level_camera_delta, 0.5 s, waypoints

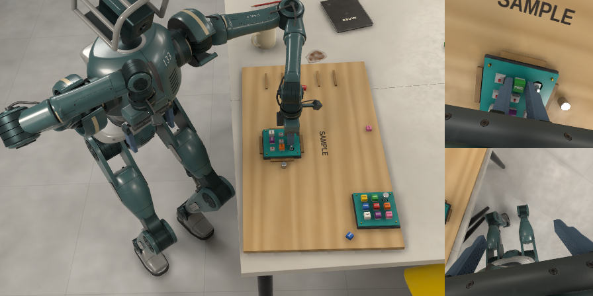R -270 1077 983, 0 100 0, -75 0 -66, 110. L 112 1401 1232, -1 100 1, -1 1 -100, 22. Base. Camera 1450, -6 76 65, 100 8 0

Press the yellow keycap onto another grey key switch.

R500500500 L519479531499494500507 B500500500
